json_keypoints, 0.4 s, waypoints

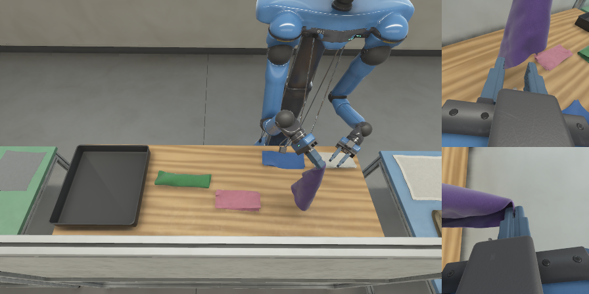R 578 -90 454, 72 60 -34, 26 22 94, 2. L 463 74 273, 68 -68 -26, -71 -70 0, 31. Base. Camera 1029 -481 1278, -54 0 -84, -1 100 1
{"right": {"points": [491.2, -161.8, 495.1, 575.0, -92.1, 443.9, 580.7, -87.2, 464.5]}, "left": {"points": [381.3, 155.7, 304.0, 445.0, 55.5, 272.9, 481.2, 91.5, 273.0]}, "base": [0.0, 0.0, 0.000]}

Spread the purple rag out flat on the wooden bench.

{"right": {"points": [491.2, -161.9, 495.1, 574.8, -92.2, 443.2, 580.9, -87.1, 465.3]}, "base": [0.0, -0.1, 0.000]}
